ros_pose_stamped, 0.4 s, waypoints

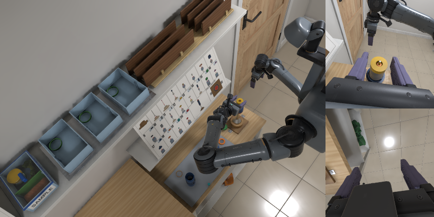R 451 -268 123, 0 0 -100, 0 -100 0, 94. L 400 25 300, 1 -91 -42, -100 -1 0, 52. Base. Camera -17 803 1694, 45 -28 -85, -72 -67 -16
right_pose: {position: {x: 0.4509, y: -0.2680, z: 0.1229}, orientation: {x: -1.000, y: 0.000, z: 0.000, w: 0.000}}
right_gripper: {position: 0.0940}
left_pose: {position: {x: 0.3995, y: 0.0246, z: 0.2996}, orientation: {x: 0.598, y: -0.596, z: 0.382, w: 0.377}}
left_gripper: {position: 0.0518}
base: {forward: 0.0000, left: 0.0000, turn_left: 0.000}

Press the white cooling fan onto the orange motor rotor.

right_pose: {position: {x: 0.4511, y: -0.2674, z: 0.1228}, orientation: {x: -1.000, y: 0.000, z: 0.000, w: 0.000}}
left_pose: {position: {x: 0.3980, y: 0.0593, z: 0.3013}, orientation: {x: 0.598, y: -0.596, z: 0.382, w: 0.376}}
left_gripper: {position: 0.0578}
base: {forward: 0.0001, left: 0.0003, turn_left: 0.000}
